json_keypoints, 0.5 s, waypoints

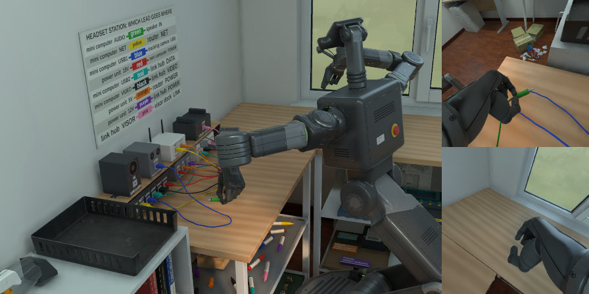R 397 -336 267, 35 21 -91, 52 -85 1, 6, tips 18 32 107, 18 63 107, 7 44 74, -10 40 66, -21 39 59. L 294 436 76, 26 25 -93, 91 -39 15, 0, tips 17 -39 107, 19 -53 109, 6 -45 63, -10 -43 56, -22 -42 51. Base. Camera -786 1531 907, 65 -66 -38, -73 -68 -6
{"right": {"points": [354.6, -360.6, 376.5, 389.7, -324.3, 266.9, 403.5, -346.8, 267.0], "thumb": [17.7, 31.9, 106.5], "index": [17.8, 62.6, 107.4], "middle": [6.7, 43.9, 74.3], "ring": [-9.5, 40.1, 65.7], "little": [-21.3, 39.2, 59.4]}, "left": {"points": [262.6, 406.4, 187.5, 303.1, 432.3, 77.1, 284.9, 440.0, 74.0], "thumb": [16.5, -38.9, 107.0], "index": [19.0, -52.8, 108.6], "middle": [6.3, -45.3, 62.5], "ring": [-9.9, -43.1, 56.0], "little": [-21.7, -42.2, 51.0]}, "base": [0.0, 0.0, 0.000]}

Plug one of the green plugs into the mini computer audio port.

{"right": {"points": [354.9, -361.8, 376.4, 389.7, -324.1, 267.1, 403.7, -347.2, 266.9], "thumb": [17.7, 31.1, 106.4], "index": [17.3, 63.0, 107.5], "middle": [6.6, 44.0, 74.5], "ring": [-9.5, 40.1, 65.3], "little": [-20.7, 39.0, 59.1]}, "left": {"points": [262.2, 419.3, 188.1, 304.0, 444.5, 78.0, 285.6, 452.9, 74.8], "thumb": [20.5, -58.1, 93.0], "index": [24.0, -32.9, 93.6], "middle": [6.3, -46.3, 60.6], "ring": [-10.9, -44.1, 54.0], "little": [-21.7, -43.2, 48.9]}}
